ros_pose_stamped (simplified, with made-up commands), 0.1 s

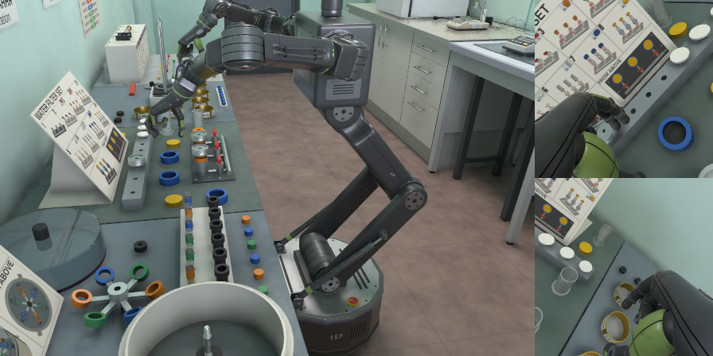R 441 -353 1015, 0 0 -100, 100 -1 0, 31, tips 15 15 124, 15 79 126, 6 44 74, -10 40 66, -21 39 59. L 530 40 900, -1 0 -100, -96 27 1, 63, tips 15 -8 124, 24 -85 126, 6 -86 125, -10 -40 66, -21 -39 60. Base. Camera 456 1321 1409, -16 -87 -47, -98 18 1
right_pose: {position: {x: 0.4411, y: -0.3528, z: 1.0146}, orientation: {x: -0.710, y: -0.704, z: -0.001, w: 0.001}}
right_gripper: {position: 0.0309}
right_thumb: {thumb_x: 0.0154, thumb_y: 0.0152, thumb_z: 0.1243}
right_index: {index_x: 0.0148, index_y: 0.0785, index_z: 0.1255}
right_middle: {middle_x: 0.0065, middle_y: 0.0436, middle_z: 0.0740}
right_ring: {ring_x: -0.0096, ring_y: 0.0403, ring_z: 0.0657}
right_little: {little_x: -0.0214, little_y: 0.0393, little_z: 0.0591}
left_pose: {position: {x: 0.5297, y: 0.0396, z: 0.8996}, orientation: {x: 0.606, y: -0.796, z: -0.001, w: 0.003}}
left_gripper: {position: 0.0629}
left_thumb: {thumb_x: 0.0150, thumb_y: -0.0077, thumb_z: 0.1244}
left_index: {index_x: 0.0241, index_y: -0.0854, index_z: 0.1257}
left_middle: {middle_x: 0.0065, middle_y: -0.0856, middle_z: 0.1253}
left_ring: {ring_x: -0.0101, ring_y: -0.0403, ring_z: 0.0659}
left_little: {little_x: -0.0211, little_y: -0.0393, little_z: 0.0595}
base: {forward: 0.0000, left: 0.0000, turn_left: 0.000}

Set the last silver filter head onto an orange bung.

right_pose: {position: {x: 0.4407, y: -0.3532, z: 1.0148}, orientation: {x: -0.710, y: -0.704, z: -0.002, w: 0.001}}
right_gripper: {position: 0.0308}
right_thumb: {thumb_x: 0.0154, thumb_y: 0.0153, thumb_z: 0.1243}
right_middle: {middle_x: 0.0065, middle_y: 0.0436, middle_z: 0.0741}
right_ring: {ring_x: -0.0096, ring_y: 0.0404, ring_z: 0.0654}
right_little: {little_x: -0.0212, little_y: 0.0393, little_z: 0.0585}
left_pose: {position: {x: 0.5779, y: 0.0625, z: 0.8983}, orientation: {x: 0.606, y: -0.796, z: 0.000, w: 0.003}}
left_gripper: {position: 0.0631}
left_thumb: {thumb_x: 0.0150, thumb_y: -0.0078, thumb_z: 0.1244}
left_index: {index_x: 0.0241, index_y: -0.0853, index_z: 0.1257}
left_ring: {ring_x: -0.0101, ring_y: -0.0404, ring_z: 0.0661}
left_little: {little_x: -0.0216, little_y: -0.0393, little_z: 0.0597}
base: {forward: 0.0001, left: -0.0001, turn_left: 0.000}
